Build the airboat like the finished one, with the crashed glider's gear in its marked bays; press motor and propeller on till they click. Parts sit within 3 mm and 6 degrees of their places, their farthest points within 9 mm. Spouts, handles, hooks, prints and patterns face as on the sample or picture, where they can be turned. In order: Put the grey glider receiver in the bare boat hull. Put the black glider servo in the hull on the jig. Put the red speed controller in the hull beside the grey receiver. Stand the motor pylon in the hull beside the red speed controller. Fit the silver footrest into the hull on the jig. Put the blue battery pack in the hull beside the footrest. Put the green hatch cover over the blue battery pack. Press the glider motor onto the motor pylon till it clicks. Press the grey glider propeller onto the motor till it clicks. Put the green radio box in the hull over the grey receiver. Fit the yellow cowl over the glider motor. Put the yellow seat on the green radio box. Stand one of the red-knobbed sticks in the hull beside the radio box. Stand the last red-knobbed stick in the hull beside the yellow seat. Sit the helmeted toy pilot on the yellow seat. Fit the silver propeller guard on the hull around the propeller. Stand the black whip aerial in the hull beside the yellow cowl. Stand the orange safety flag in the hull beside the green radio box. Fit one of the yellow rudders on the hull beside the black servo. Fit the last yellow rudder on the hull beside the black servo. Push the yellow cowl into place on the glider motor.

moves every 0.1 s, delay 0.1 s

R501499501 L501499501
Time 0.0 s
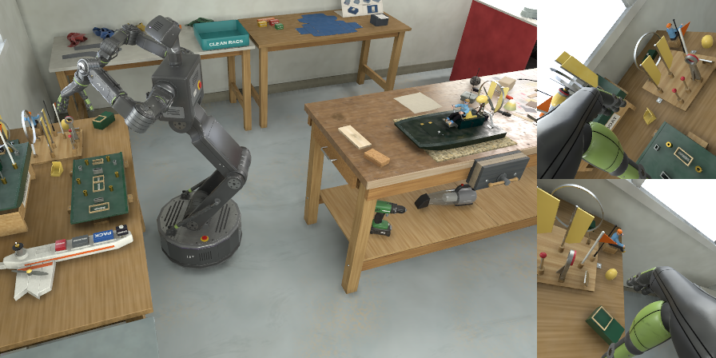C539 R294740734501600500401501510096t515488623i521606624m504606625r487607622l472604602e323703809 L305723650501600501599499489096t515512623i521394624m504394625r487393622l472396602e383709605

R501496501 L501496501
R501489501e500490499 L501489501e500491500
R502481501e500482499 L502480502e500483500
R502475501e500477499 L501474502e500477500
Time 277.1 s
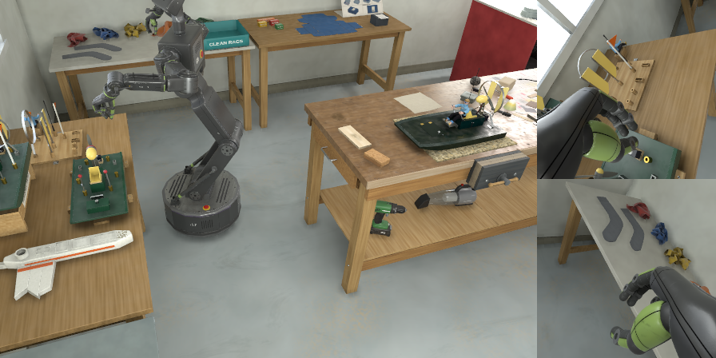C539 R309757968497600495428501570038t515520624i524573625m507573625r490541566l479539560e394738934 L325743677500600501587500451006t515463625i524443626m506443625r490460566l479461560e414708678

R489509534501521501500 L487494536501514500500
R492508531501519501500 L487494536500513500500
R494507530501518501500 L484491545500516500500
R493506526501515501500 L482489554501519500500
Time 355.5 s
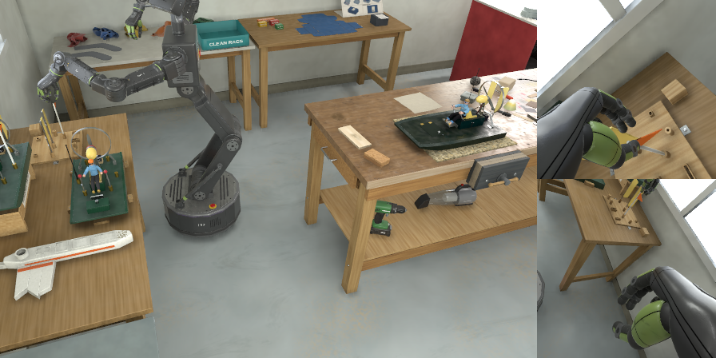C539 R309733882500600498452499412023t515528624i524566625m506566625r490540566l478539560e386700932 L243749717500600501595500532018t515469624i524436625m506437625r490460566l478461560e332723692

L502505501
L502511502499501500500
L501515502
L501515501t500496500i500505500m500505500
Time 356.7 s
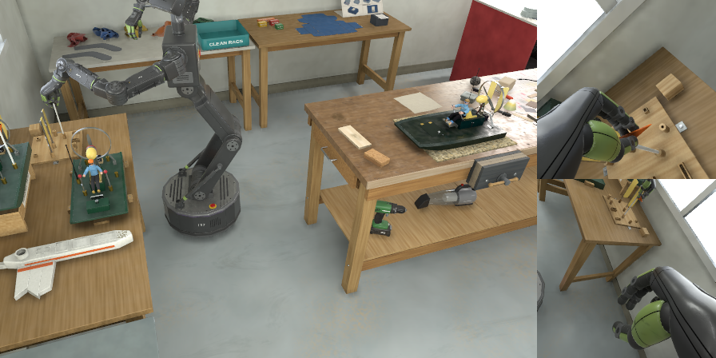C539 R309733882500600498452499412023t515528624i524566625m506566625r490540566l478539560e386700932 L243757718500600501595500531000t515462625i524448626m506448626r490460566l478461560e333728692

Lt501492497i498505498m500503498r500500498l501500498
Lt502487495i498506497m500505496r500500497
L501498500r500500497l501500497
L501492500t502487496i498507498m499507497r500500497
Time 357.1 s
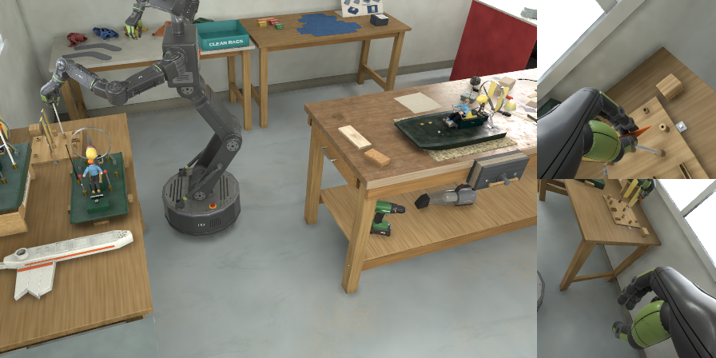C539 R309733882500600498452499412023t515528624i524566625m506566625r490540566l478539560e386700932 L243757718500600501595500531000t515461624i524449626m507448625r490460564l479461558e333728692

L501484499r500500497l501500497
L501479499r500500497
L502477499
L503471496t502487495r500500497l500500498
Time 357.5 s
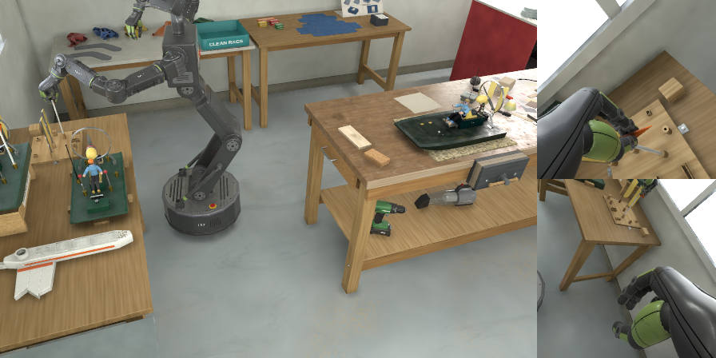C539 R309733882501600498452499412023t515528624i524566625m506566625r490540566l478539560e386700932 L243751718500600501595500531000t515461624i523450626m506448625r490460560l480461555e333725692

L506463491
L512456482
L519453473r499499498l500499499e510476489
L524454467
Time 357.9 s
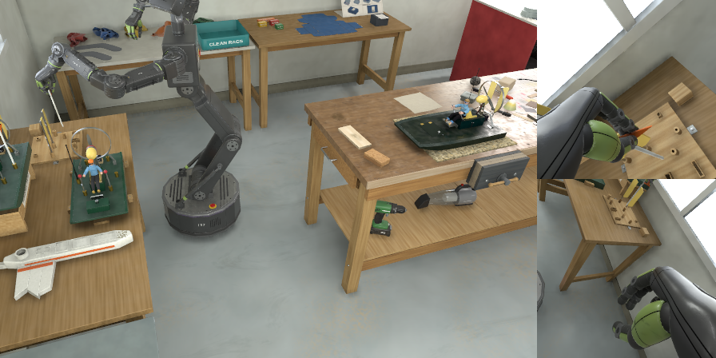C539 R309733882501600498452499412023t515528624i524566625m506566625r490540566l478539560e386700932 L246735713500600500595500531000t515461624i523450626m506449625r491460558l479461553e333719691

L528456464
L531460462i499506498r500498499l500499499
L533462461
L534465460
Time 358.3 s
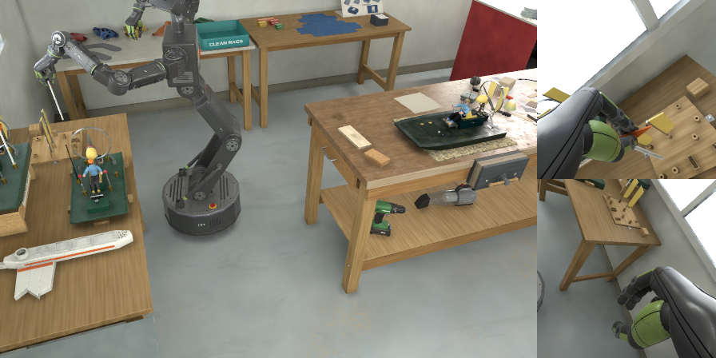C539 R309733882500600498452499412023t515528624i524566625m506566625r490540566l478539560e386700932 L258717698499600501595501531000t515461624i524450626m506449625r490458557l478459552e341711684

L536467460
L538469461500499500500
L540471462
L541473461
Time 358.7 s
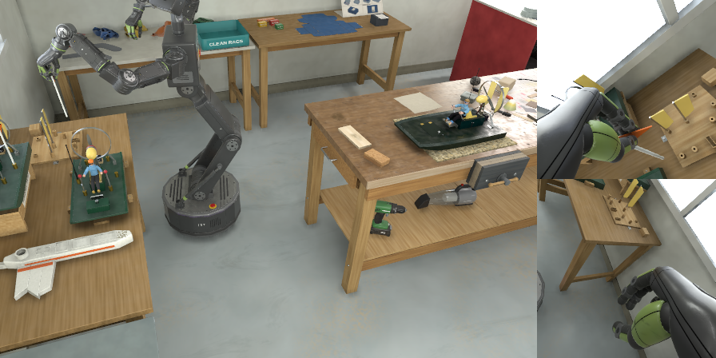C539 R309733882500600498452499412023t515528624i524566625m506566625r490540566l478539560e386700932 L273703681499600500595501532000t515461624i524450626m506449625r490458556l478459551e350706678

L543475461
L545479462
L547483463
L548488463501500500500
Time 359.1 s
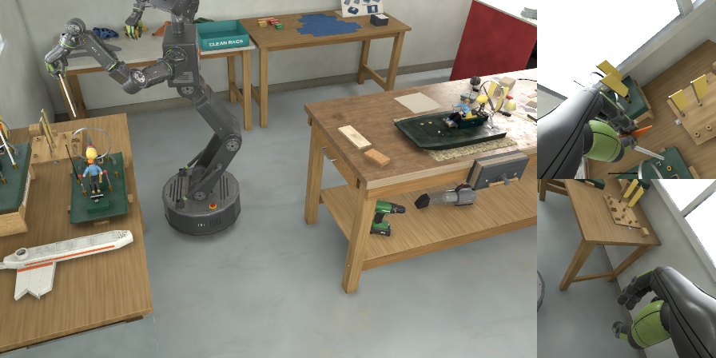C539 R309733882500600498452499412023t515528624i524566625m506566625r490540566l478539560e386700932 L291694664499600500595501532000t515461624i524450626m506449625r490458556l478459551e361704673

L549494463
L549504464
L548514466
L544524468
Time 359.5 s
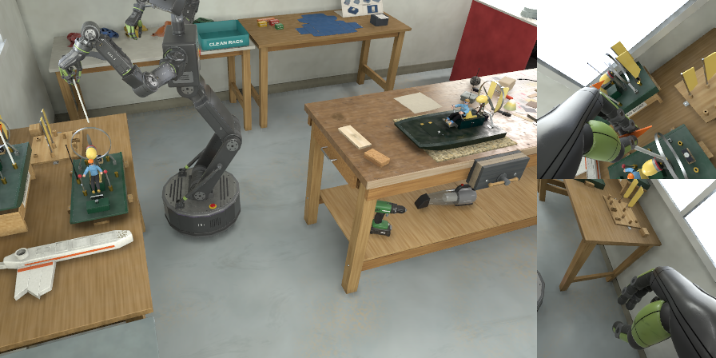C539 R309733882500600498452499412023t515528624i524566625m506566625r490540566l478539560e386700932 L312693649498600501595501531000t515461624i524450626m506449625r490458556l478459551e374705669

L539533470
L533541473
L527547476e553514501
L521551481e548512505
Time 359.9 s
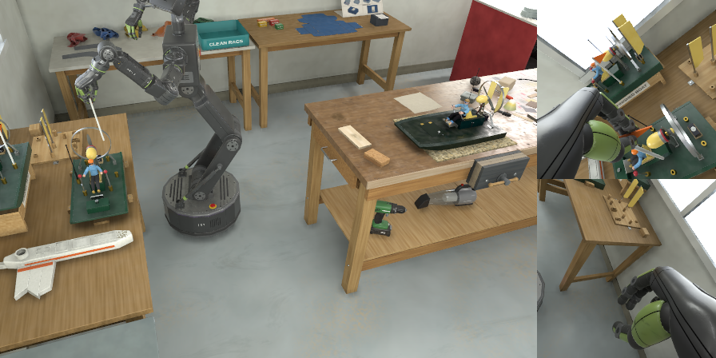C539 R309733882500600498452499412023t515528624i524566625m506566625r490540566l478539560e386700932 L329712635499600501595501531000t515461624i524450626m506449625r490458556l478459551e400714667

L516554484501500500500e542509507
L511552489e535505507
L506548493e528504507
L503538497e518502505
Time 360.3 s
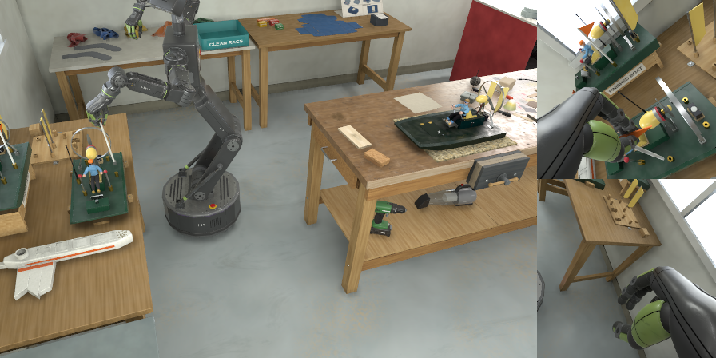C539 R310733882500600498452499412023t515528624i524566625m506566625r490540566l478539560e386701932 L334732630499600502595500532000t515461624i524450626m506449625r490458556l478459551e413716670

L501526499e512502504
L500513500e506501502
Le502500500
hold
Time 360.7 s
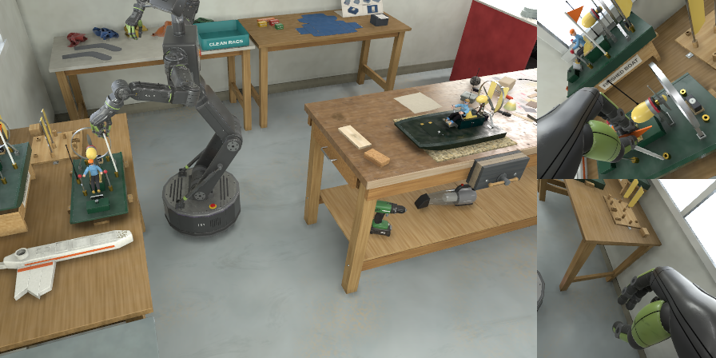C539 R309733882500600498452499412023t515528624i524566625m506566625r490540566l478539560e386701932 L335742629499600502595501532000t515461624i524450626m506449625r490458556l478459551e418717671

hold
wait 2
L498499502
hold
L498499501
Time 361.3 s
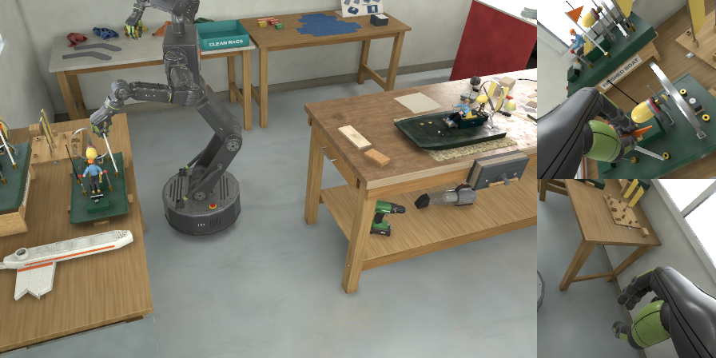C539 R309733882500600498452499412023t515528624i524566625m506566625r490540566l478539560e386701932 L334741629499600502595501532000t515461624i524450626m506449625r490458556l478459551e418717671

hold
hold
L500499501
L499499502
L497500503499498500500
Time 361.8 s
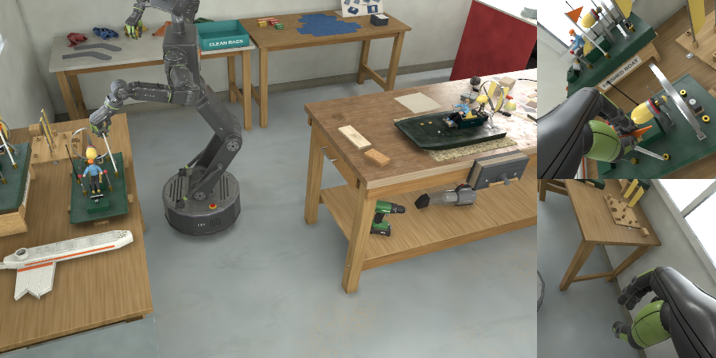C539 R309733882500600498452499412023t515528624i524566625m506566625r490540566l478539560e386701932 L334741629499600502595501532000t515461624i524450626m506449625r490458556l478459551e418717671

L496501503499496500500
L496502502500496500500
L498502501
hold
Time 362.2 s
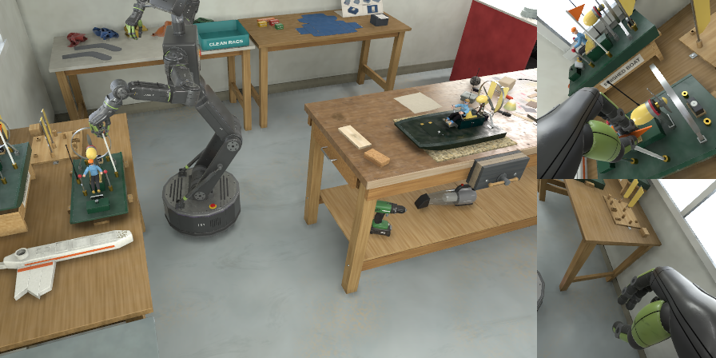C539 R309733882500600498452499412023t515528624i524566625m506566625r490540566l478539560e386701932 L333742630499600502593501536000t515461624i524450626m506449625r490458556l478459551e418717671

hold
L499499501
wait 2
L499501501500499500500
L499502502
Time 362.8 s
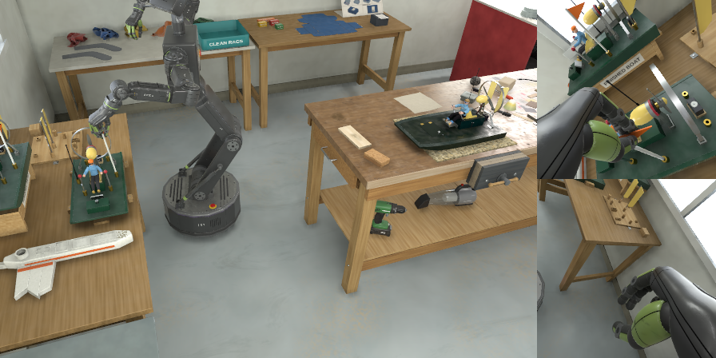C539 R309733882500600498452499412023t515528624i524566625m506566625r490540566l478539560e386701932 L332743630499600502593501536000t515461624i524450626m506449625r490458556l478459551e418717671

L500502501500499500500
L501502501
L503502501499500502500
L504503501499500503500
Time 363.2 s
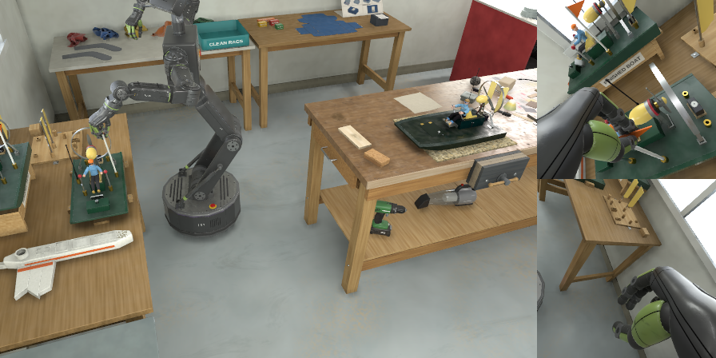C539 R309733882500600498452499412023t515528624i524566625m506566625r490540566l478539560e386701932 L333744630498600502593501537000t515461624i524450626m506449625r490458556l478459551e419717672

L505503501500500503500i499505498r500499499l500499499
L505503501500500502500
L504504501500500502500
L503505501500500502500
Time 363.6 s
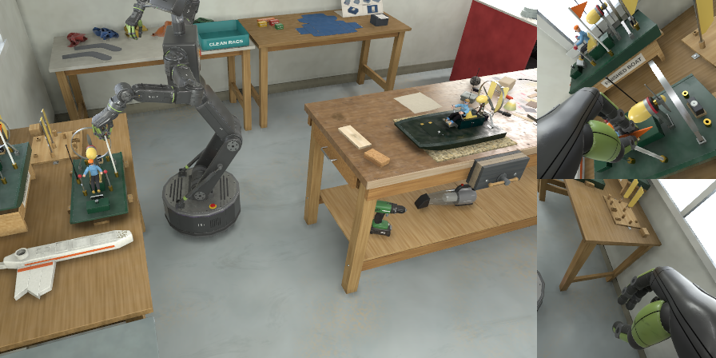C539 R310733882500600498452499412023t515528624i524566625m506566625r490540566l478539560e386701932 L334745630494600501593505537000t515462624i524451625m506449625r490457556l478458551e423717673

L502505500500500502500i499502499
L501506500
L500507500
L499507500
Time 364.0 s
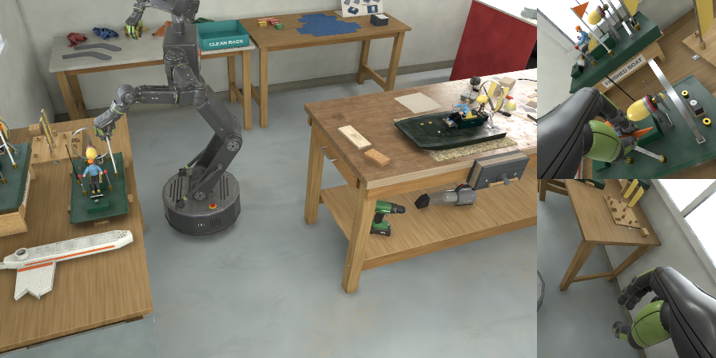C539 R310733882500600498452499412023t515528624i524566625m506566625r490540566l478539560e386701932 L335747630492600501592507537000t515462624i524451625m506449625r490457555l478458550e425718674

L499507500
L499507500
hold
L500503500
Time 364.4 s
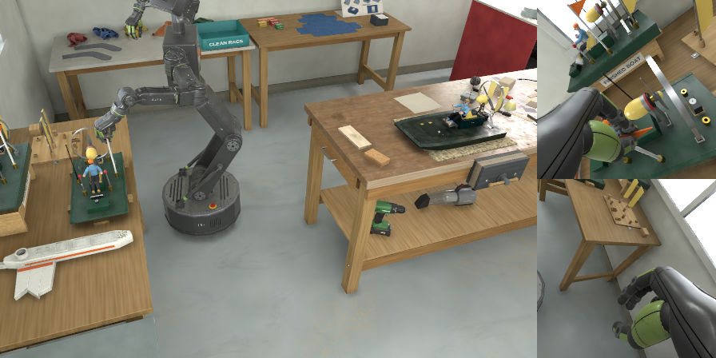C539 R310733882500600498452499412023t515528624i524566625m506566625r490540566l478539560e386701932 L335749631491600501592508537000t515462624i524451625m506449625r490457555l478458550e425718674

L500500499
hold
hold
L499500500
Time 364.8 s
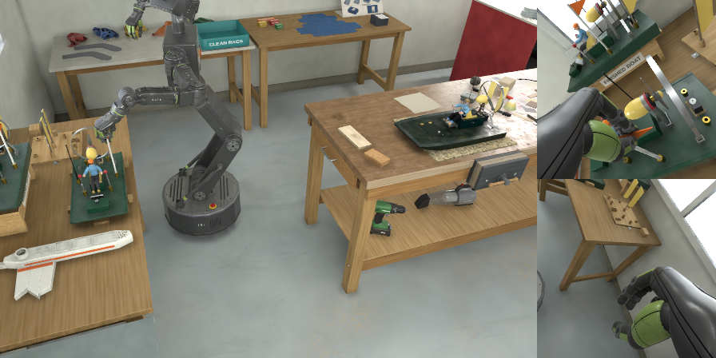C539 R310733882500600498452499412023t515528624i524566625m506566625r490540566l478539560e386701932 L335749630492600501592507537000t515462624i524451625m506449625r490457555l478458550e425718674

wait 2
Lt501493498i500501500m500503499
Lt500499500i500499500m500501500
Lt500502500i500498501m500498500
Lt500504500i500496501m500496500
Lt500508500i501487501m500489500r500501502l500501501
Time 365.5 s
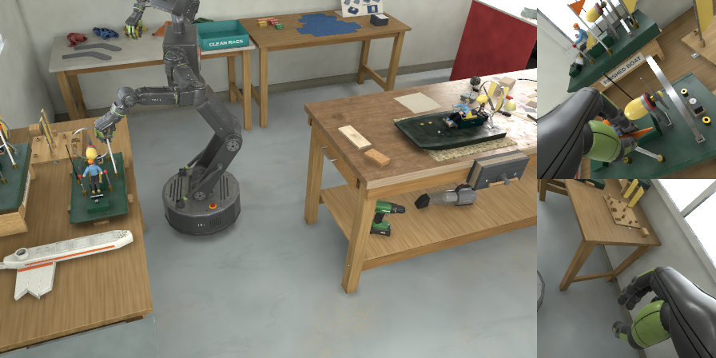C539 R310733882500600498452499412023t515528624i524566625m506566625r490540566l478539560e386701932 L335749630492600501592507537000t514464625i524450625m506448626r490457555l478458550e425718674

Lt501508500i501483501m500491500r500502506l501502505
Lt501503500i500490499r500501504l500502504
Lt500498500i499497499m500499500r500503504l501501505
Lt500497500i499502499r500501505l501501504
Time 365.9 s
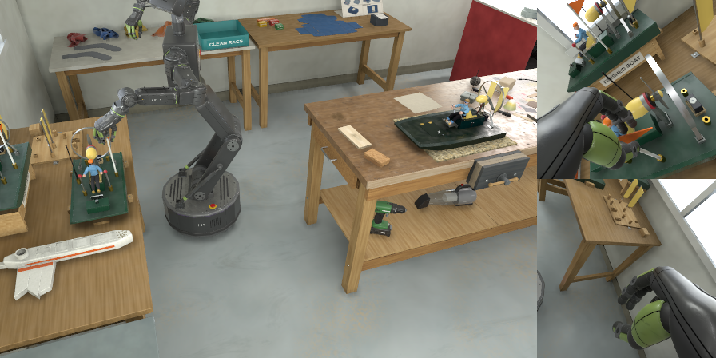C539 R309733882500600498452499412023t515528624i524566625m506566625r490540566l478539560e386701932 L335750630492600501592507537019t515471625i524436626m506438625r490459560l478460555e425718674

Ll501501504
Lr500499503l500500502
Lr500500502l500500501
Ll500500501
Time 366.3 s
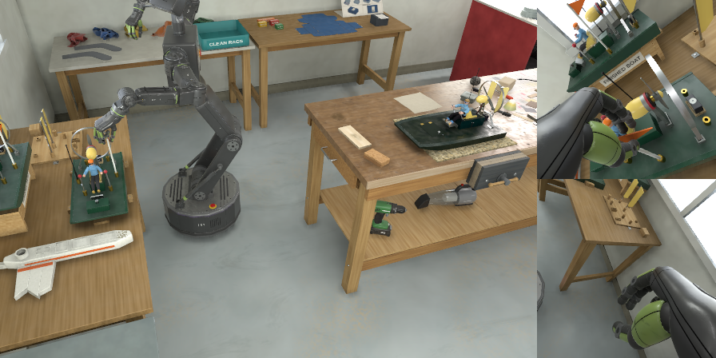C539 R309733882500600498452499412023t515528624i524566625m506566625r490540566l478539560e386701932 L335750630492600501592507537015t515468625i523438625m506438625r490460566l479461559e425718674

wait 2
L501488501
L500477501t500501500i500499500m500498500
L493471505
L482472510500500499500m500499500
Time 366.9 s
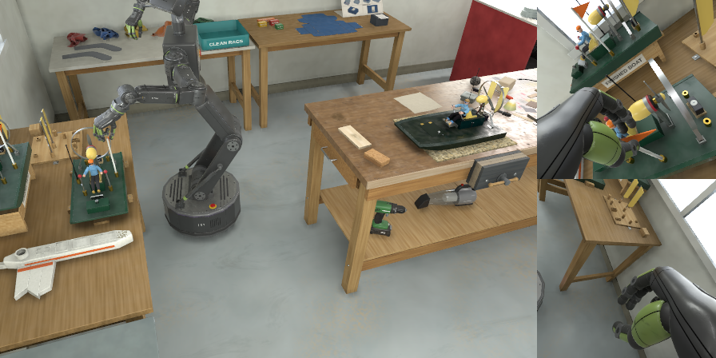C539 R310733882500600498452499412023t515528624i524566625m506566625r490540566l478539560e386701932 L336745630492600501592507537016t515469625i523438625m506438625r490460566l479461560e425717674

L465479518
L449489525500501499500
L441497529500502498500
L441500530
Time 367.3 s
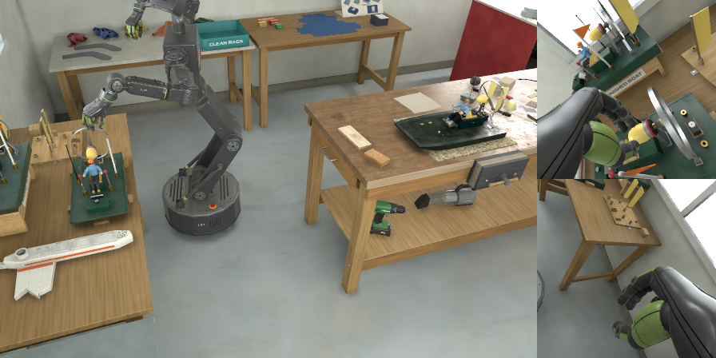C539 R310733882500600498452499412023t515528624i524566625m506566625r490540566l478539560e386701932 L322736637493600501593506537018t515469625i523437625m506437625r490460566l479461560e414716670

L442501530500501499500
L442502530500501499500
L442503529500501499500
L442504529500501499500
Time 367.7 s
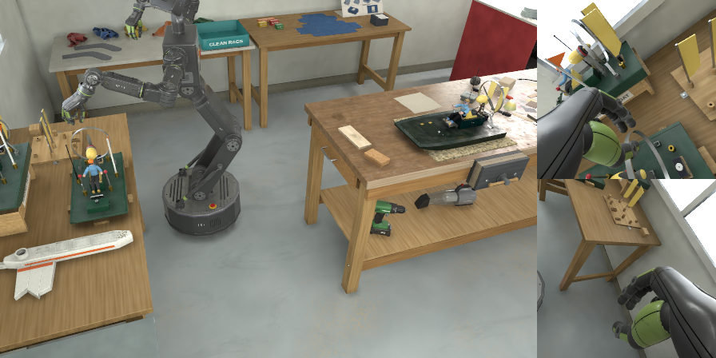C539 R309733882500600498452499412023t515528624i524566625m506566625r490540566l478539560e386701932 L297737650496600502594503535018t515469625i523437625m506437625r490460566l479461560e393715666

L443505529e446499508
Re501497499 L443506529499501499500e447496512
L443506529
L445508529499501499500
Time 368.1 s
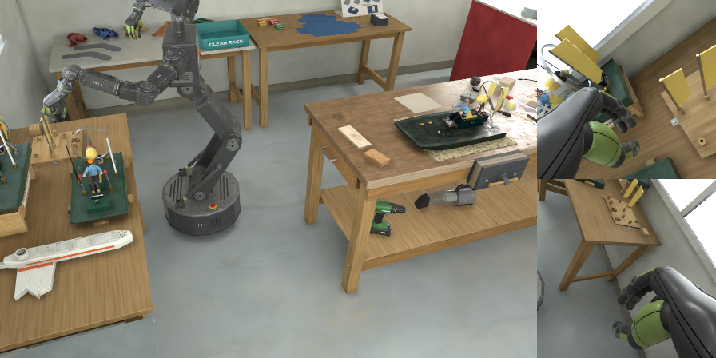C539 R309733882501600498452499412023t515528624i524566625m506566625r490540566l478539560e386700932 L269741663498600502594501534018t515469625i523437625m506437625r490460566l479461560e363715672

L448510527
L454513524500501500500
L467514517500501500500
L481514510
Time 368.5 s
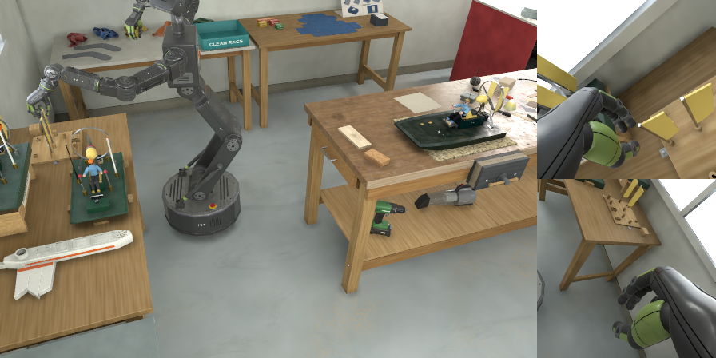C539 R309733882501600498452499412023t515528624i524566625m506566625r490540566l478539560e386700932 L250745674500600502595500533018t515469625i523437625m506437625r490460566l479461560e347715680

L493509503
L500502500
hold
hold
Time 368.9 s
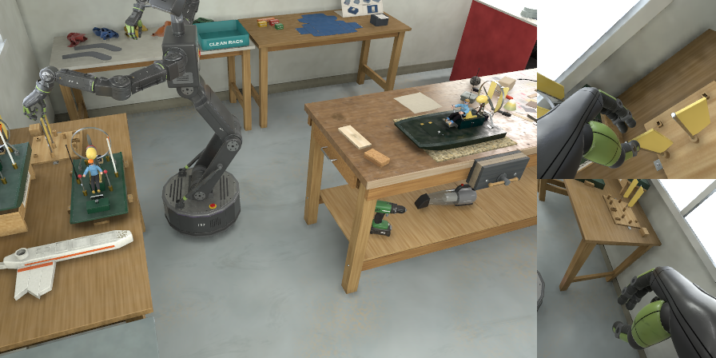C539 R309733882500600498452499412023t515528624i524566625m506566625r490540566l478539560e387700932 L244749676500600502595499532018t515469625i523437625m506437625r490460566l479461560e342716683

hold
hold
hold
L502499500
